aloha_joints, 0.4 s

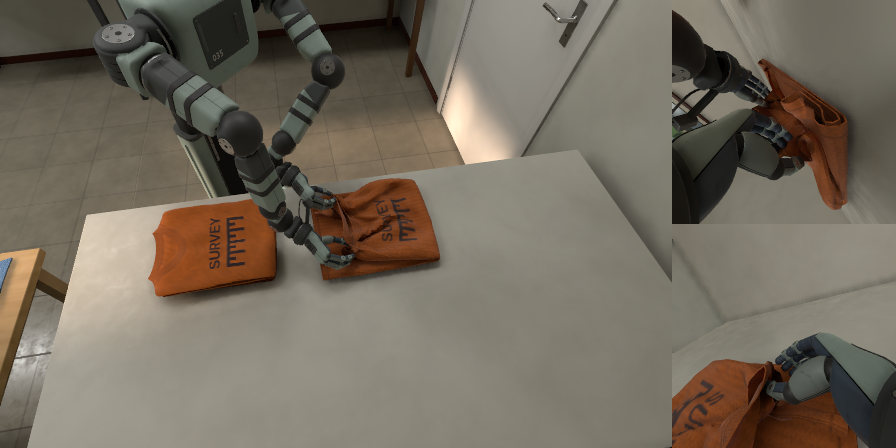R joints 81 -2 -1 78 -10 70 67, 592 -146 837, 67 65 -36, 70 -71 0, 26, tips 13 20 104, 18 58 105, 4 59 105, -10 59 102. L joints 61 -6 56 82 20 96 -109, 448 -33 833, 65 63 -43, -70 72 0, 25, tips 12 -21 104, 18 -58 105, 3 -58 106, -11 -59 102. Torso joints 824. Base. Camera 843 -540 1701, -32 43 -84, 82 57 -2
[1.058, -0.107, 0.982, 1.429, 0.351, 1.674, -1.894, 0.31, 0.012, -0.021, 0.104, 0.018, -0.058, 0.105, 0.003, -0.058, 0.106, -0.011, -0.059, 0.102, 1.414, -0.034, -0.023, 1.360, -0.178, 1.222, 1.177, 0.32, 0.013, 0.020, 0.104, 0.018, 0.058, 0.105, 0.004, 0.059, 0.105, -0.010, 0.059, 0.102, 0.824, 0.000, 0.000, 0.000]

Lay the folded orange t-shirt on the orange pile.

[1.032, -0.105, 0.981, 1.476, 0.354, 1.737, -1.889, 0.52, 0.012, -0.011, 0.104, 0.018, -0.067, 0.106, 0.003, -0.068, 0.106, -0.011, -0.068, 0.102, 1.413, -0.027, -0.097, 1.365, -0.232, 1.230, 1.199, 0.53, 0.013, 0.011, 0.104, 0.018, 0.067, 0.105, 0.004, 0.068, 0.105, -0.010, 0.068, 0.102, 0.824, 0.000, 0.000, 0.000]
